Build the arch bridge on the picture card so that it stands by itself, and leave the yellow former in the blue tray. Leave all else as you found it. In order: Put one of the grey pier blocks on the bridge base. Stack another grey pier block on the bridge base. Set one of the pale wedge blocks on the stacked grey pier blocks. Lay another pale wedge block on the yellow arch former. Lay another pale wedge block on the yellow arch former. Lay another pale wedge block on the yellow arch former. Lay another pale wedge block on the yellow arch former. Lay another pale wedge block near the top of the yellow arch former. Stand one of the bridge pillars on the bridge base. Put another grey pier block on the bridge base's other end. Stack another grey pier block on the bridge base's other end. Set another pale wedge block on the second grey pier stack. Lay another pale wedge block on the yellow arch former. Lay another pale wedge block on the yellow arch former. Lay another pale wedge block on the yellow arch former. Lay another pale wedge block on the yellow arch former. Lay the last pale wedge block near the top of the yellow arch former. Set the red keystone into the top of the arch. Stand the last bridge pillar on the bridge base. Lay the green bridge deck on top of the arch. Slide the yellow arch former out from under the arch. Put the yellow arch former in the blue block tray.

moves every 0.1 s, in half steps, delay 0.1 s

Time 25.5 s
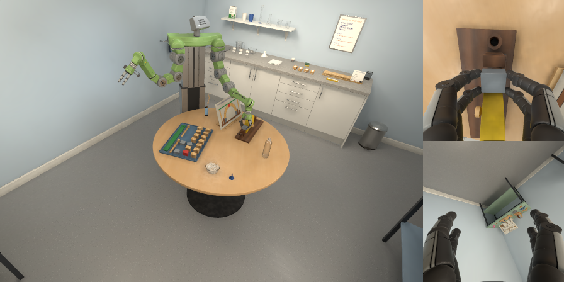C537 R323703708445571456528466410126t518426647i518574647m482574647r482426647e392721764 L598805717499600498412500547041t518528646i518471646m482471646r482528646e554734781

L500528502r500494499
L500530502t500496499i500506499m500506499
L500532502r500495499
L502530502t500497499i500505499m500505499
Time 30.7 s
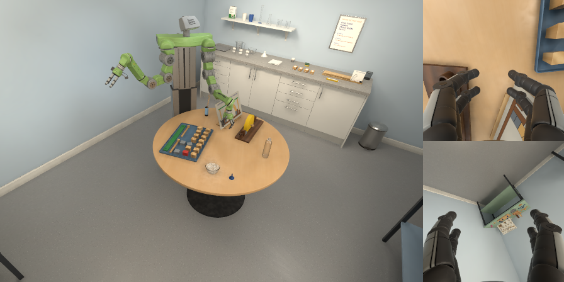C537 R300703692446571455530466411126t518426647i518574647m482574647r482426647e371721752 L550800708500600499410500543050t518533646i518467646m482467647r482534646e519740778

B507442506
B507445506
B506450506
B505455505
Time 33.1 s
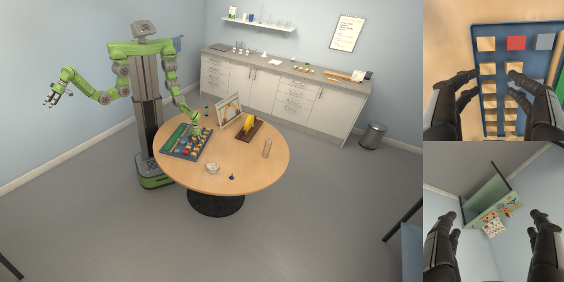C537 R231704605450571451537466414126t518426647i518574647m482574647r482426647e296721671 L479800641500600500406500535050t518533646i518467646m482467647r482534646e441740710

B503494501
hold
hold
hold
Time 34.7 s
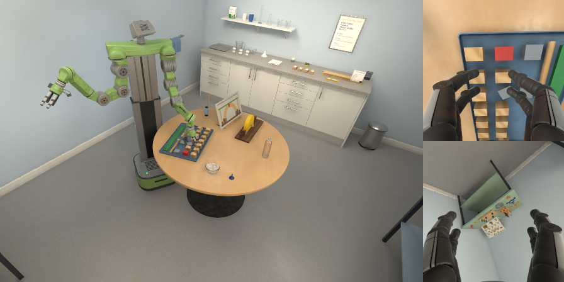C537 R230703603450571450537466414126t518426647i518574647m482574647r482426647e293721667 L469803639500600500406500534050t518533646i518467646m482467647r482534646e435741708

L410528497500496500500
L416528499500496500500
L422526498500496502500
L440520500
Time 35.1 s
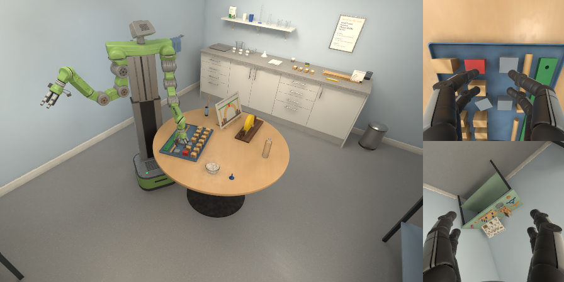C537 R230703604450571450537466414126t518426647i518574647m482574647r482426647e293721667 L450809638501600500405501531050t518533646i518467646m482467647r482534646e427744711

L458514502500498502500
L478506502
hold
hold
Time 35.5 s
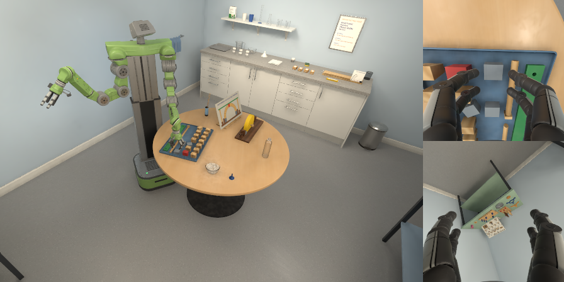C537 R230703603450571450537466414126t518426647i518574647m482574647r482426647e293721667 L442812637500600500404500529050t518533646i518467646m482467647r482534646e424745712

hold
L502514500
L502530500
L502536500
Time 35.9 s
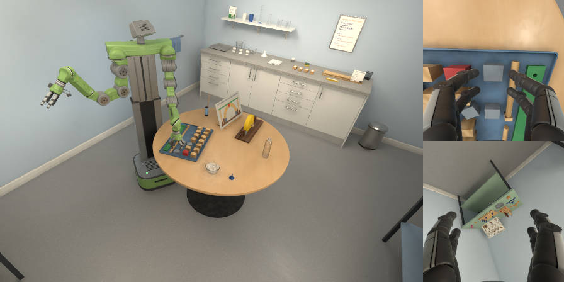C537 R230703604450571450537466414126t518426647i518574647m482574647r482426647e293721667 L442814637500600500404500529050t518533646i518467646m482467647r482534646e424745712

L502534500
L500530502
L500524502
L500514504
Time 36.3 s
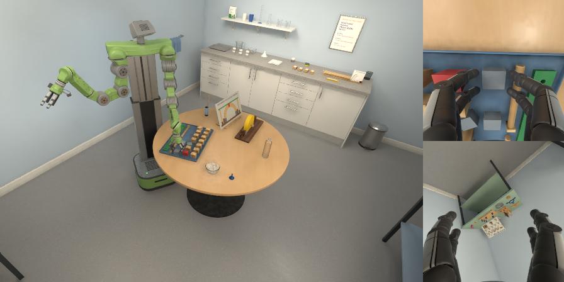C537 R230703603450571450537466414126t518426647i518574647m482574647r482426647e293721667 L442821637500600500404500529050t518533646i518467646m482467647r482534646e424746711

hold
L502498502
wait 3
L502500502
L502502502t500498500i500503500m500503500r500498500
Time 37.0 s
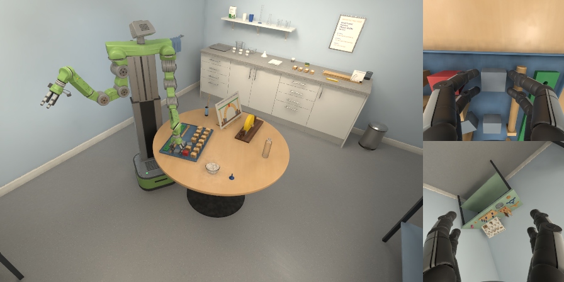C537 R230703603450571450537466414126t518426647i518574647m482574647r482426647e293721667 L442822637500600500404500529050t518533646i518467646m482467647r482534646e424746711

L500504502t500496500i500505500m500504500r500495500
Li500504500m500504500
Li500504500m500505500
Lt500489497i500516495m500517495r500484496
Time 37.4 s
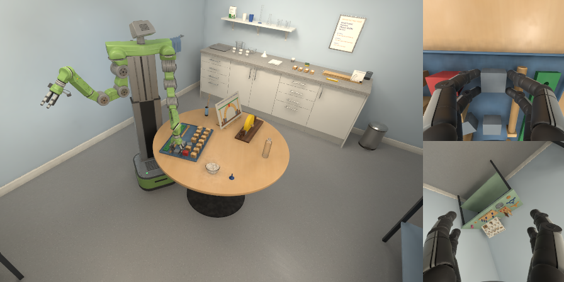C537 R230703603450571450537466414126t518426647i518574647m482574647r482426647e293721667 L442823637500600500404500529044t518530646i518470647m482470647r482531646e424746711

Lt500481494i500527491m500527491r500474492
L502500502t500482495i500524492m500524492r500475492
L502496502t500487497i500517495m500518495r500482495
L502480502t500490497i500514496m500515496r500485496
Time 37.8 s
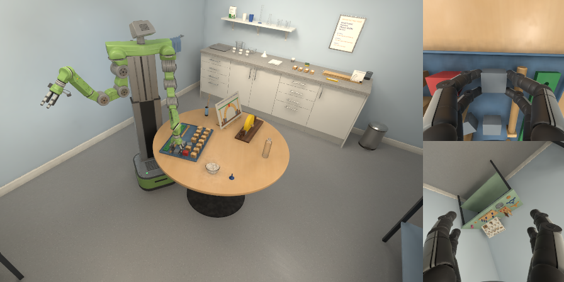C537 R230703603450571450537466414126t518426647i518574647m482574647r482426647e293721667 L442823637500600500404500529039t518528646i518473646m482473646r482528646e424747711

L502460502498502500500t500492498i500511497m500511497r500489497
L502440502500504500500t500494499i500509499m500509498r500491498
L504426502500508500500i500508499m500508498r500492498
L510430501500520500500
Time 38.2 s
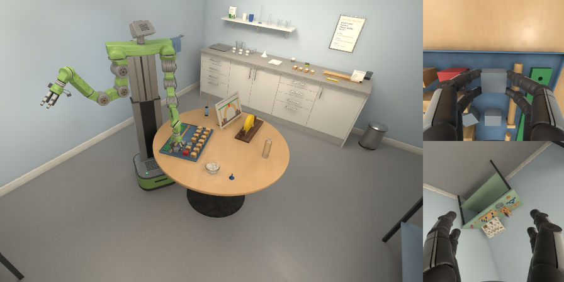C537 R230703603450571450537466414126t518426647i518574647m482574647r482426647e293721667 L442815637500600499405500531040t518529646i518472646m482473646r482529646e424746712

L516442500502532500500i500508498e507492493
L520450500502536500500t500495499i500507499m500507499r500493499e507494489
L520454500502538500500i500506499m500506499r500494499e507492489
L520456500500538500500t500496499
